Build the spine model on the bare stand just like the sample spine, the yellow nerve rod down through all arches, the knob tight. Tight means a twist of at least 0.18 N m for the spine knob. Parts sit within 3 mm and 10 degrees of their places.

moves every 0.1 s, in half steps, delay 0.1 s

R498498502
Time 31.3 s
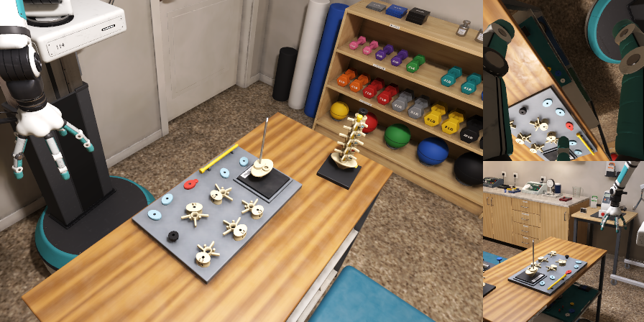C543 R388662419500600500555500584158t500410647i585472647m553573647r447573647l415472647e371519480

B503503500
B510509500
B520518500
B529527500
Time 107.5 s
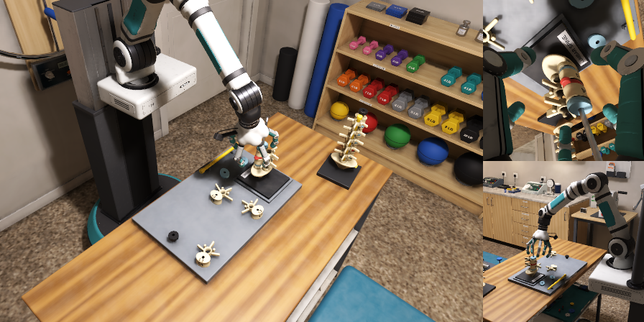C543 R522688464520595525562468572108t500439647i558481647m536551646r465552646l442481646e449571507

hold
hold
hold
R498498502
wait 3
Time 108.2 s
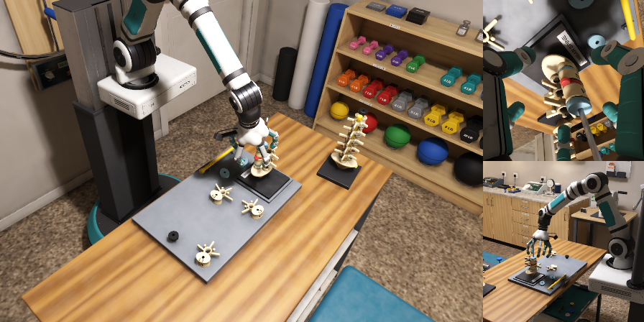C543 R522688464520595525562468572107t500439647i558481647m536550646r464550646l442481646e449571507

R494502503494500505500t500498500i502500500m501501500r499501500l498500500
R489508505487500510500
R487510510483500512500
R487508508485500510500
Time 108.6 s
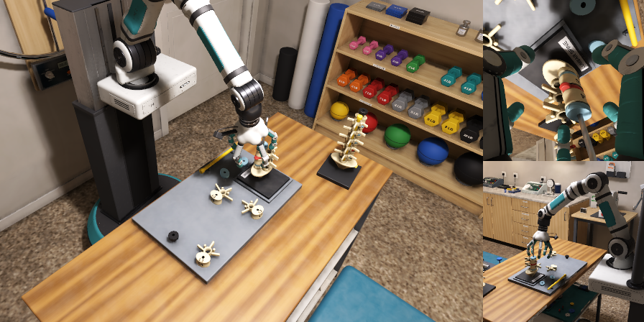C543 R521689465516597519563475573109t500437647i559481647m537550646r464551646l441481646e449570508

R489506507
R489500505
R492498501
R494498499
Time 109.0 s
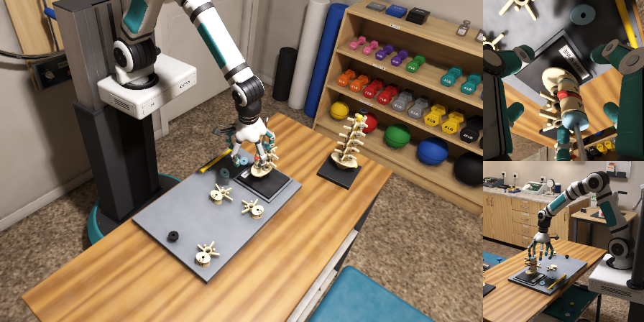C543 R519690466512598515564481575110t500437647i560481647m537550646r462551646l440481646e448569510

hold
hold
R500498496498500500500
R503498494
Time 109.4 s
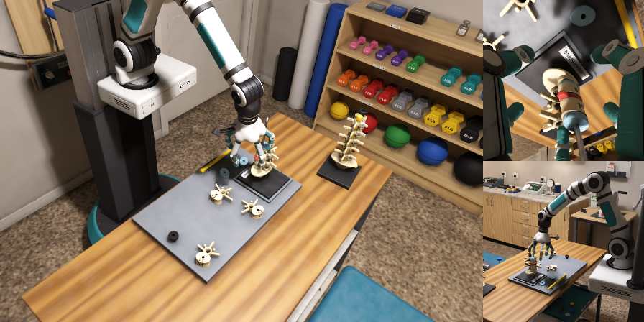C543 R518690466512598515564481574110t500437647i560481647m537550646r462551646l440481646e448569510

R507498493500500500500
R507498491
R507498491
R505500491
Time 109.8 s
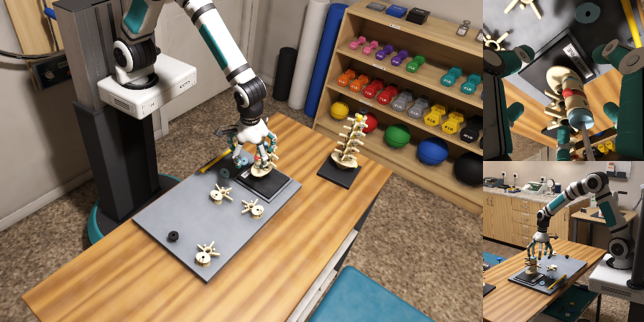C543 R520690464512598514564481575110t500437647i560481647m537550646r463551646l440481646e449570510

hold
R500498498
hold
hold
R479488478
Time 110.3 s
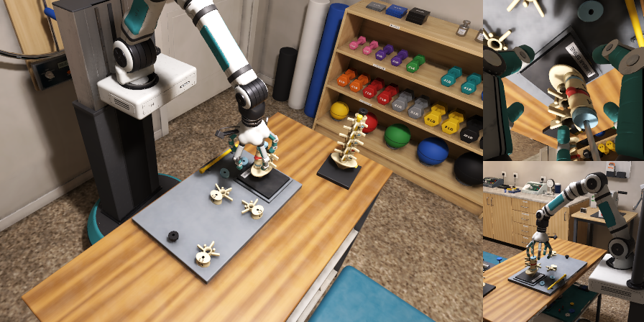C543 R521691463512598514564481575110t500437647i560481647m537550646r463551646l440481646e450570509

R457484457500502500500
R437504445496504502500
R426534446494506505500t500502500i498500500m498498500r501498500l502500500
R422552446493506507500t500501500i499500500m499499500r501499500
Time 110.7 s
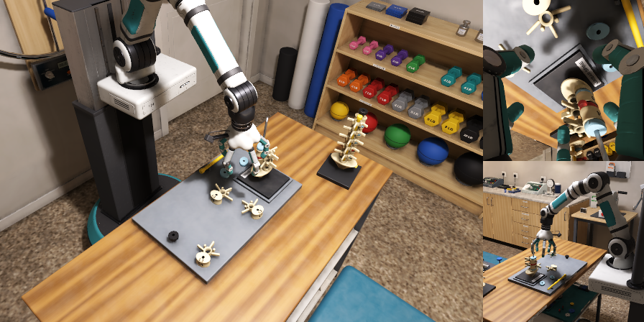C543 R512691454511599513566483574110t500437647i560481647m537550646r463551646l440481646e447570507

R422558448493508507500t500505500i494502500m496494500r504494500l507502500
R424560448491508507500t500501500i499500500m499499500r501499500l501500500
R424560452491508509500i499500500m499499500r501499500l501500500
R435552457493506507500t500501500i499500500r500499500
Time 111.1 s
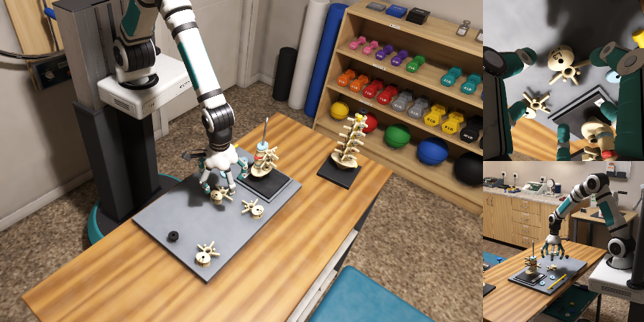C543 R495704443507600507570490571103t500440647i556482647m535547646r465548646l444482646e446572500

R446542466494506505500i499500500r500499500
R468524481
hold
R498498500498500502500
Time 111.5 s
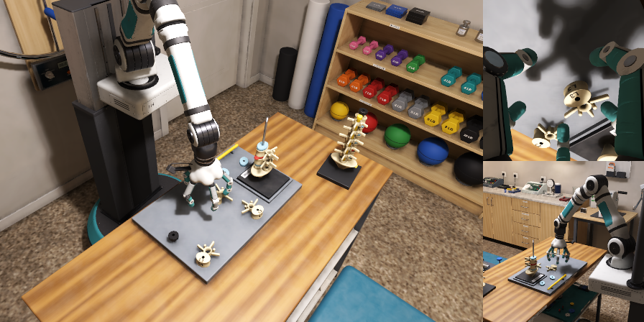C543 R486711437504600504573494568102t500441647i556482647m535548646r465548646l444481646e445575494

hold
hold
R498518502500506500500
R498538504500510500500
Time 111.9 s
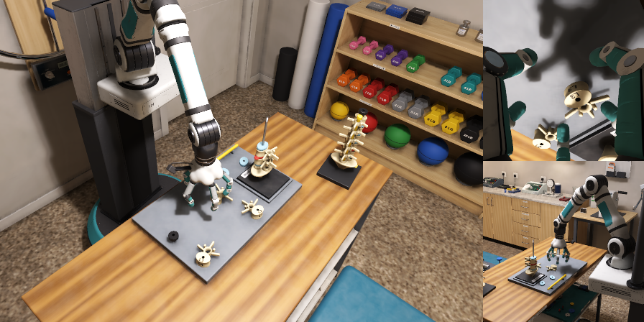C543 R486711437504600504573495568102t500441647i556482647m535548646r465548646l444481646e445575494

R498546504500510500500
R498540504
R498530502
R498518502500502498500t500502500i499501500m499498500r501499500l502501500
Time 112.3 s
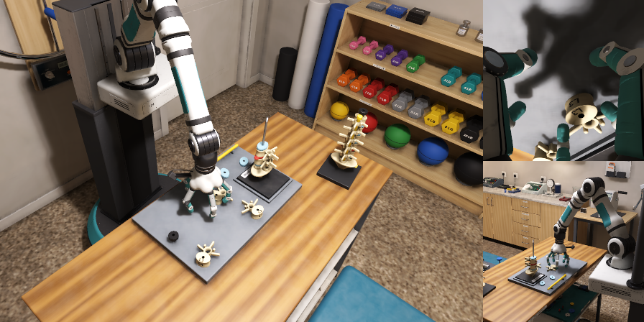C543 R486721437503600504577495564102t500441647i556482647m535548646r465548646l444481646e448579490

R498508500t500505500i495502500m497496500r503496500l505502500
R498500500500500500500t500508500i492503500m495493500r505493500l508503500
Rt500510500i490503500m493491500r507491500l510503500
Rt500502500i498501500m498498500r502498500l503501500
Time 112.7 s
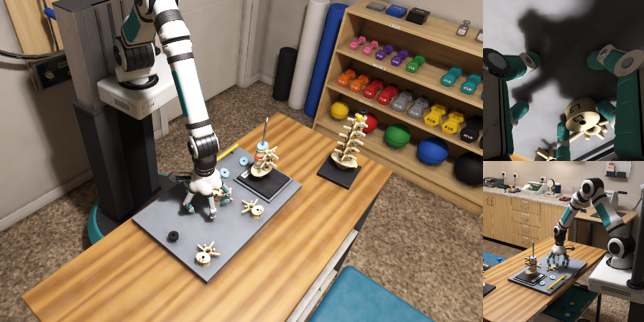C543 R486722437504600504577495563091t500447647i551484647m531543646r468543646l449483646e449580489

Rt500505499i493502499m495494499r505494499l507502499
Rt500507498i489504497m492491498r508491498l511504498
Rt500510498i485505497m490488497r510488497l514505497
Ri490503497
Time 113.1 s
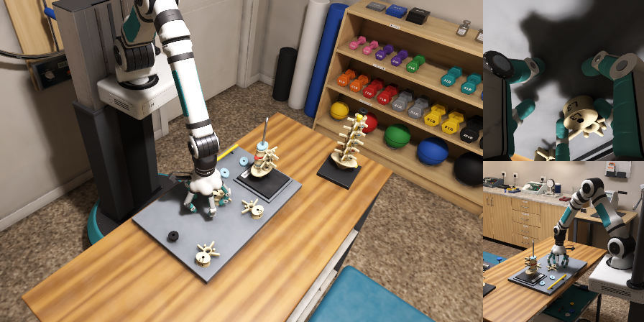C543 R486722437504600504577495563076t500455646i541487645m529536646r471536646l459487645e449580489

Rt500508499i491503498m489490497r511490497l510503498
Rt500496502i508497503m499505502r502504502l492497503
Rr501506502
Rm500508502r501507502
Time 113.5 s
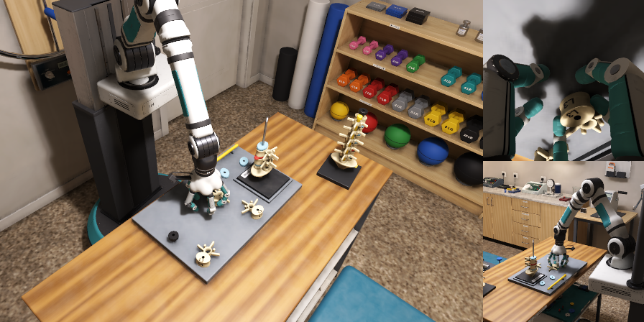C543 R486722437504600504577495563069t500459646i537488645m529532646r470532646l464488645e449580489

Rm497506500r503505500
Rt500499500m496505500r505504500
Rm495504500
Rm495501500r505501500
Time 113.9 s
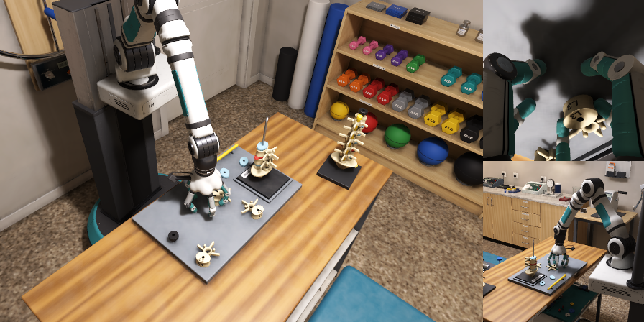C543 R486722437504600504577495563080t500455647i543486647m529540647r471539647l457486647e449580489

R498496502
R498490502m495498499r505499499
R500472502m494498499r506498499
R500448502500504500500m494497499
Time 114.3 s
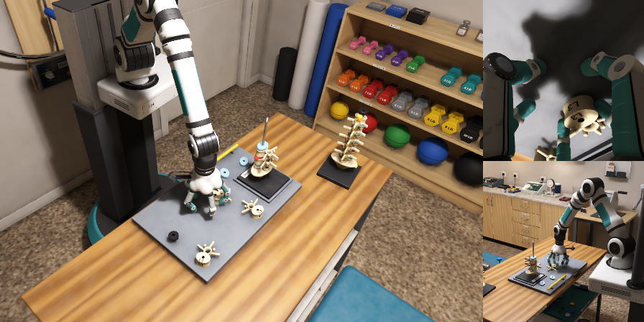C543 R486721437504600504577495563080t500455647i543486647m529540647r472540647l457486647e448580489

R505422511500516498500m493496499r506497499
R511404523502530498500
R516394532502542498500m493496498r507496498
R518394538502548496500m493496498
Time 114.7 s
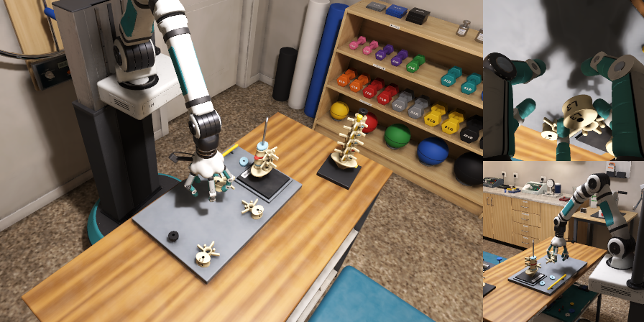C543 R488704441505600503586494551078t500455647i543486647m528539647r471539647l457486647e444573498

R523394542504550496500r508497498
R525396543504552496500
R527398541502552496500m492498499r508498499
R531400545502552496500r508498499
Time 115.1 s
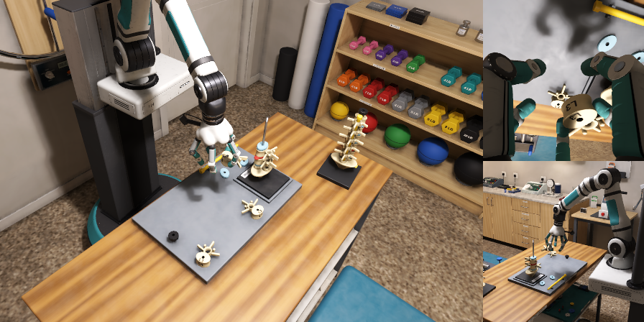C543 R493682449509600501598490515076t500455647i543486647m528537646r472537646l457486647e435564514

R536404548502552496500m491498499
R542408552502550496500r509498499
R550414555502550496500
R557420558500550496500
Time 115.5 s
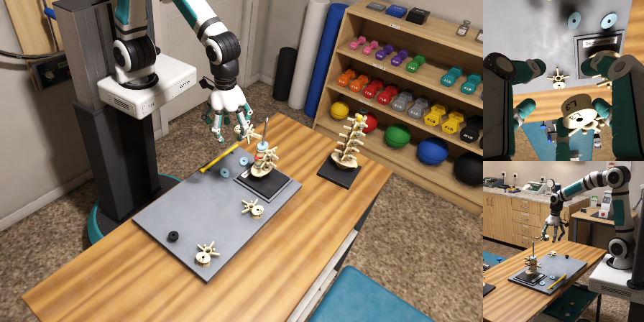C543 R502662460512599497597488478076t500455647i543486647m528536647r472537647l457486647e428560526

R563432563499548494500m490498499
R568442567499544494500r510498499
R569458563500538496500
R563472555500532498500m490499498
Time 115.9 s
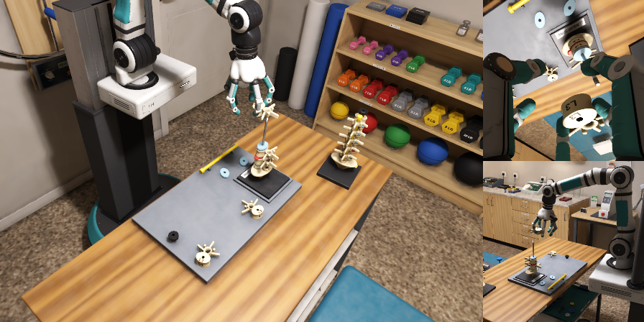C543 R516648473513599491583484447076t500455647i543486647m528536647r472537647l457486647e425559532

R538486534500520498500m489499498r510498498
hold
R498498498m489499498r511498498
hold
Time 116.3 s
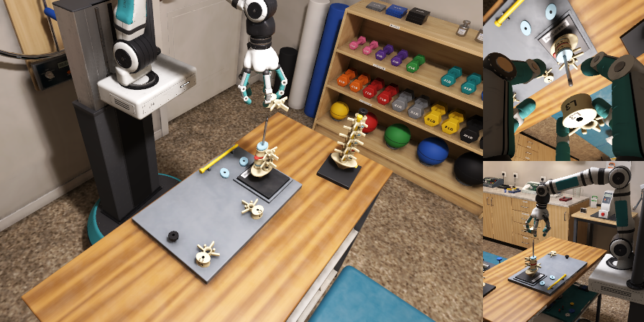C543 R523646479512599489576484437076t500455647i543486647m528536647r472537647l457486647e428560532

hold
Rm488499498r511498498
R498508498
R498526498500502498500r512498498
R498540498
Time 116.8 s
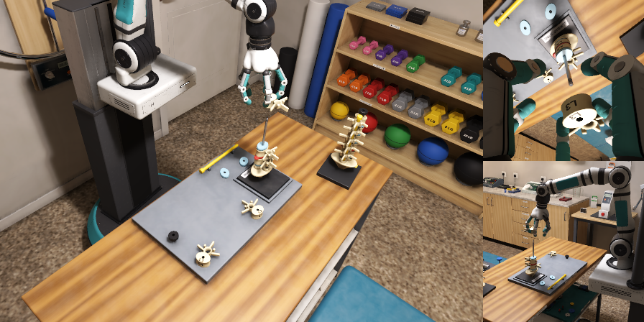C543 R523647479513599489576483438076t500455647i543486647m528537647r472537647l457486647e428560532

R498544498500502496500
R498536498m487499498
R496524498m487499498
R496514498m487499497r513498497
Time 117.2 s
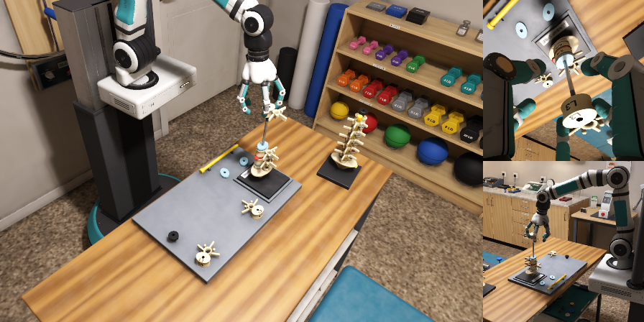C543 R524655479514598489575482436076t500455647i543486647m528537647r472537647l457486647e430560531

R498510498
hold
R498500500
R498498500m486498498r513499498
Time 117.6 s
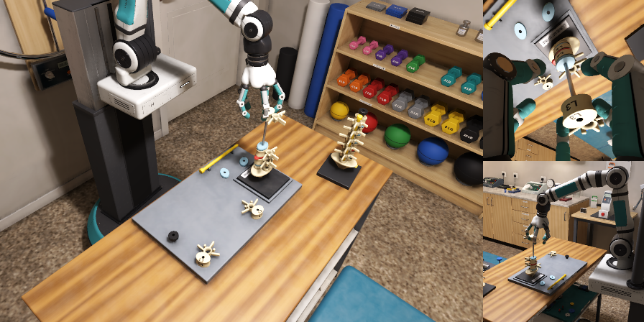C543 R524658478514598489575482436076t500455647i543486647m528537646r473536646l457486647e431560530

hold
hold
R496506498
R496514498m485498497r514499498
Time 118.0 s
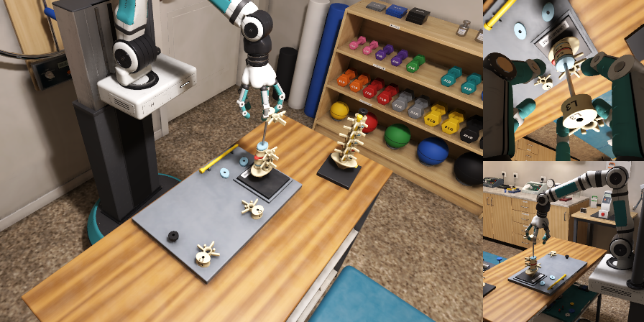C543 R524658478514598489575482437076t500455647i543486647m528537647r473536646l457486647e431560530

R498516500
R498514500
R496508500
Rm485497498
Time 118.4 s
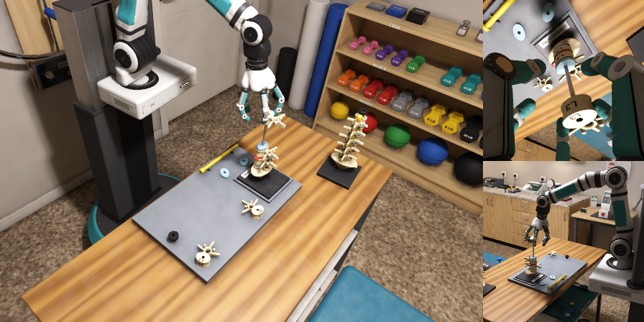C543 R524661478514598489575482437076t500455647i543486647m527537646r472537647l457486647e432560530

hold
Rm485497497r515499497
Rm485497497
hold
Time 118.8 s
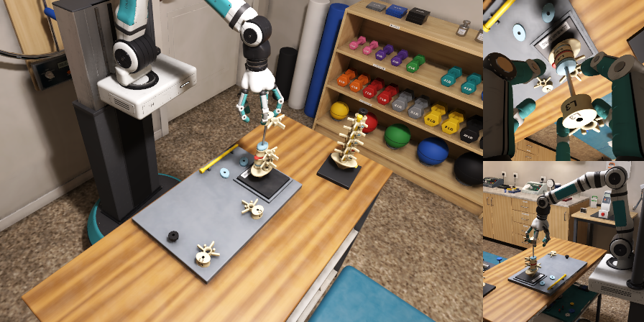C543 R524662479514598489575482437076t500455647i543486647m527537647r472537647l457486647e432560530

R496498498r516498497
hold
hold
hold
R498514498498500498500m484497497
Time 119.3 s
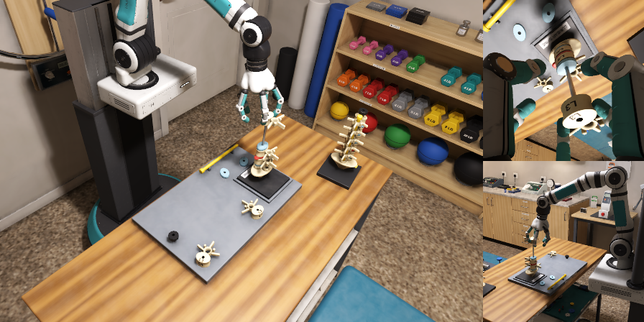C543 R524662478514598489575482437076t500455647i543486647m527537647r472537647l457486647e432560530

R498532498
R496552500495500494500r517497497
R496562500493500491500
R494568501491500489500
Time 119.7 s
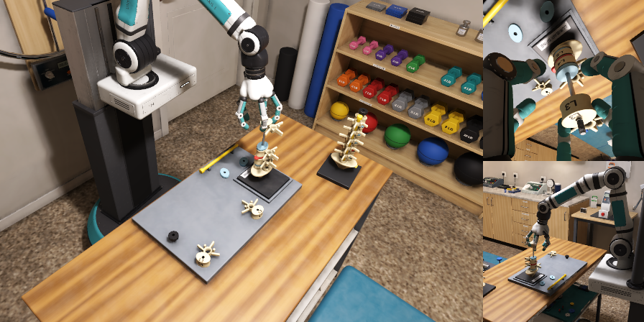C543 R524670478517598486575478437076t500455647i543486647m527537647r473538647l457486647e433561529

R496566500493500491500
R496554500495502494500
R496540500m484497496r516495496
R496526500500500498500
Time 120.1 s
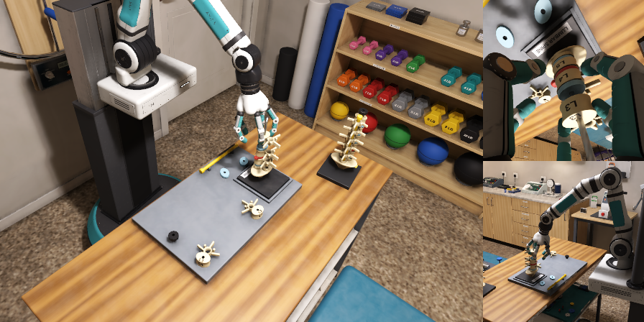C543 R524683478521596482573472438076t500455647i543486647m527537647r473538647l457486647e437562527

R496518500t500499500i501500500m485498497r515496497l499500500
R492510501t500495500i505499500m488502497r512499497l495499500
R490504503t500492500i508497500m490506498r509502498l492498500
R489500505t500489500i510497500m493509498r506506498l490497500
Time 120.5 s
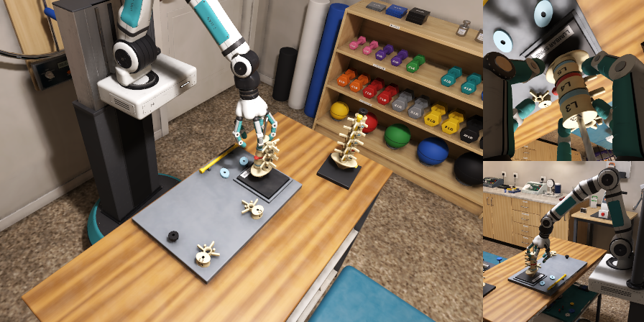C543 R523687479522596482573472438079t500452647i545485647m527539646r474539647l455485647e439562526

R489502507t500489500i511496500m496511499r503509499l489496500
R487502508t500489500i512496500m500512499r499512499l488496500
R487502508t500489500i512496500m502515500r496514500l488496500
R487502510t500490500i511497500m507514500r494516499l489496500
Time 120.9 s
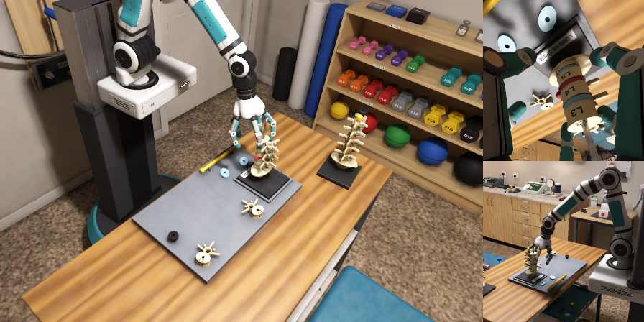C543 R521688480522596482573472438104t500438647i558481647m528552646r472551646l442481647e438562527

R487502508t500493500m509511500r490511500
R491500505m509500500r490501500
Rm507495501r492496501
Rm505494501r496495501
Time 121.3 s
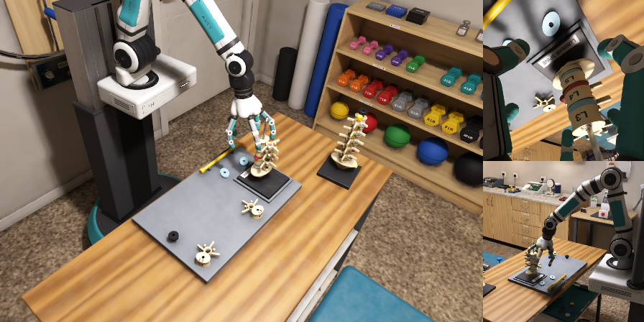C543 R520688482522596482573471438127t500430647i567479647m537562646r462561646l433478647e437562527

hold
R494496501m501498500
R477488515500498500500
R458482525500494500500
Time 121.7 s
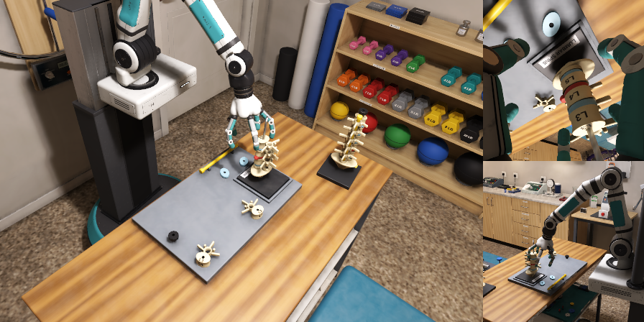C543 R519688482522596482573472438125t500430647i567479647m541557647r459557647l433478647e436562528

R451490513502478504500
R451508491505460509500i501499500r499500500l499500500
R455520477508450513500t500503500i498500500m498497500r501497500l502501500
R459524472508444513500t500507500i494502500m496494500r504494500l506502500
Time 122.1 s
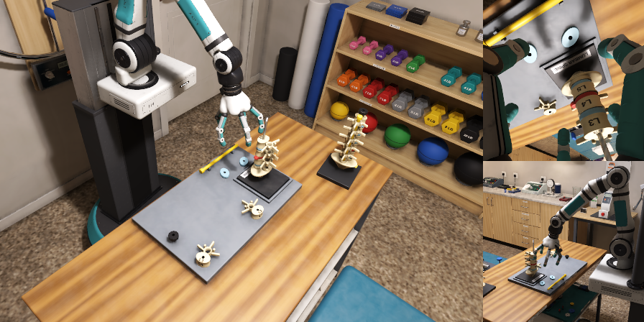C543 R509688484521597489585476454125t500430647i567478647m541557647r459557647l433478647e430560530

R464524470506440513500t500510500i491503500m494492500r506492500l509503500
R469524471502438516500t500509500i490503500m494491500r507491500l510503500
R477522472500438516500t500506500i490503500m493491500r507491500l510503500
R483520474500438516500t500504500i489503500m493490500r507491500l510503500
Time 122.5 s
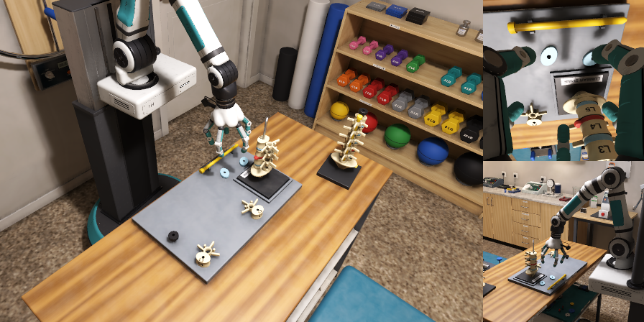C543 R502693478513599500599487494104t500440647i558481647m535548647r465548647l442481647e434561525

R487518475498438516500t500504500i489504500m494491500r506491500l511504500
R492518479496438515500t500506500i495502500m497496500r503496500l505502500
R496516480494440515500t500508500i495502500m498497500r502496500l505502500
R498516482492440515500t500505500l503501500
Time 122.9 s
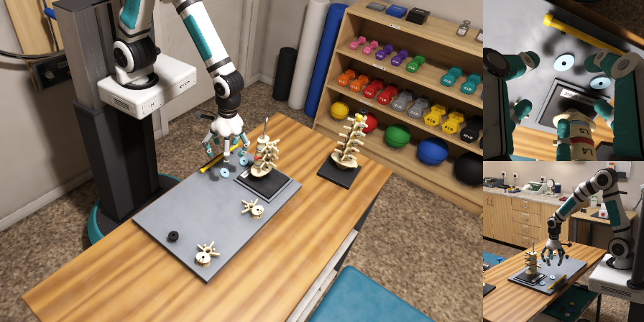C543 R500697473501600501592499539086t500446647i548485647m529540647r471540647l452484647e440564519

R500516484489440513500t500505500r501498500
R501516488489440511500t500503499i495501499m497496499r503496499l505502499
R503514490487440510500t500507499i490503498m494492498r506492498l510503498
R503516492487440508500t500502500i498501500m499499500r501499500l502501500
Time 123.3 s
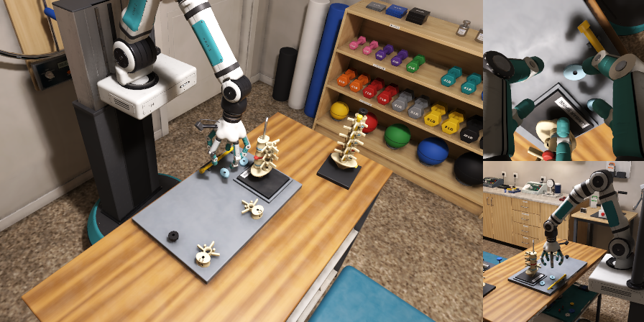C543 R500701470493599493566511575077t500452646i544486647m527537646r473537646l456486647e446566516

R503516492487438508500i503499500m502503500r498503500l498499500
R503516494485438506500m503504501
R502516496484440504500t500499500l497499500
R502516500484440502500
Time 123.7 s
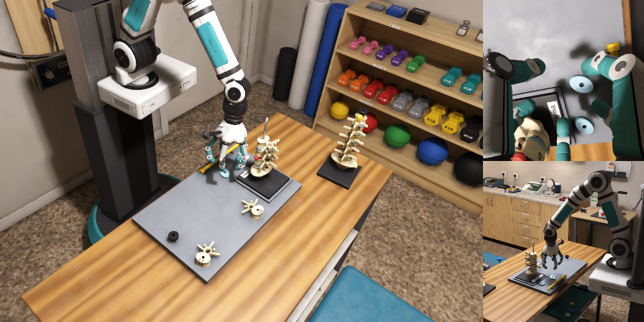C543 R501705468494598479525522594077t500454647i544486646m527537646r472538646l456486646e448567517

R500516502484440500500
R500518502484440498500
R500514502488448497500
R500510502490460497500
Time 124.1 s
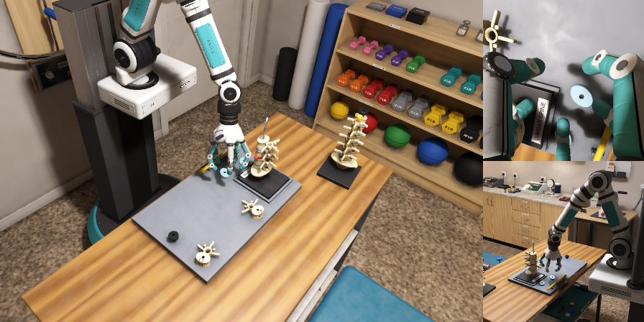C543 R502709468506594468483533593078t500453647i545485646m527538647r472538646l456486646e448567518

R498506502494476497500
R496502502498490498500
hold
hold
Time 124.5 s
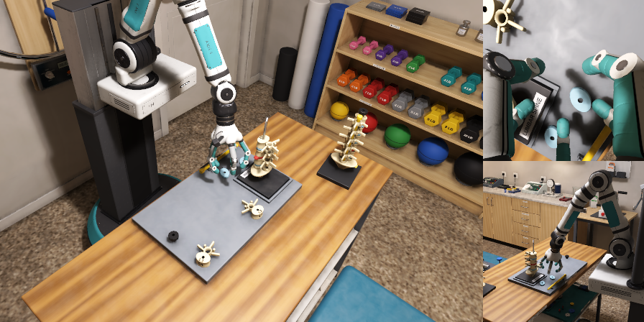C543 R503710468512593465469537588078t500453647i545485646m527538647r472538646l456486646e447566519

R498502498500502500500
R496518500500506500500
R494536501500508500500
R496544500500508500500
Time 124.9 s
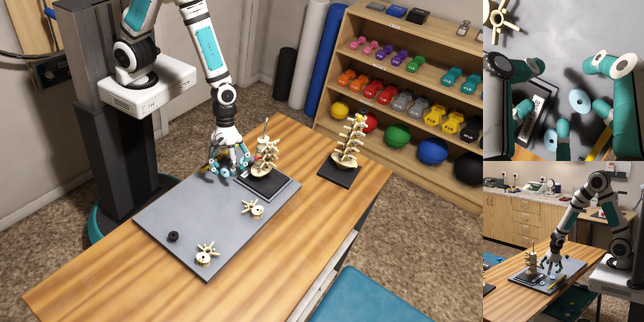C543 R502713468511593465472536589078t500453647i545485646m527538647r472538646l456486646e449567518

R496542500
R496530500
R496518500t500502500i499501500m499499500r501499500l501500500
Rt500505500i495502500m497496500r503497501l505502500
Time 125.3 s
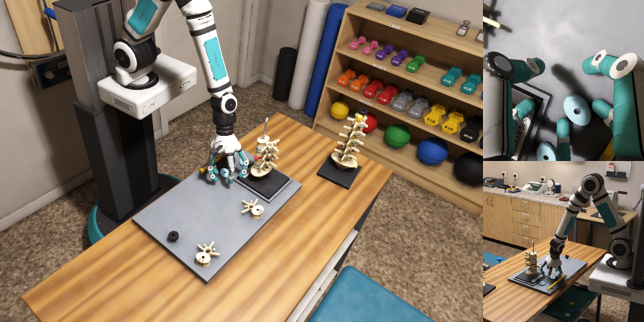C543 R502720468510593465474536589077t500453647i545485646m527537646r472537646l456486646e456571514

Rt500509500i492503500m495495501r505495501l508503500
R500504496t500505500i490503500m497498501r506494501l504502500
Rt500505500i496501500m497497501r503498501l505502500
Rt500503500i496501500m497497500r503497500
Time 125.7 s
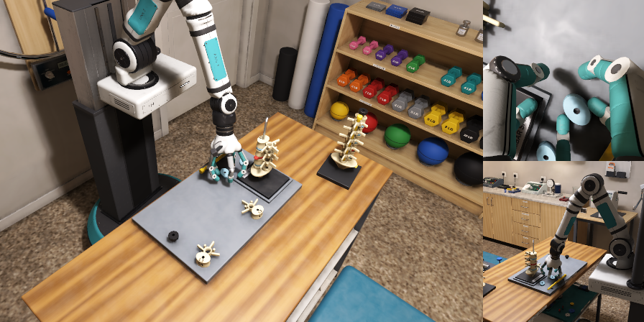C543 R502721468510593465474536589063t500461647i537488646m524532646r477532646l459487646e456572514

Rt500503500m499500500r501500500
Rm500501500l504502500
R496502498l504502500
R494494499l504502500
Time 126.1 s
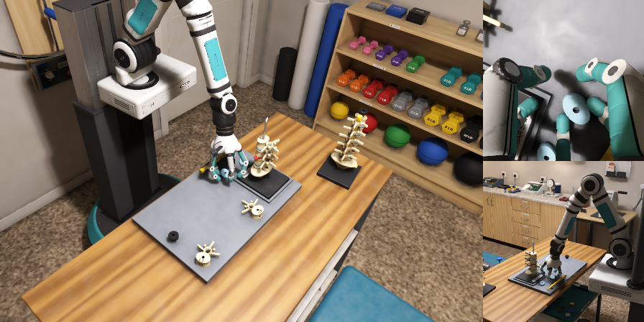C543 R502721468511593465474537589060t500464647i535489646m523531647r477531647l461487646e456572514

R494480499500502502500l504502500
R496452498500504500500t500503499i496501499m496496499r503496499l502501499
R496426498500506500500t500506498i491503497m493492497r506492497l506502498
R496410498504514502500t500499500i501500500m497498500r502498500l501500500
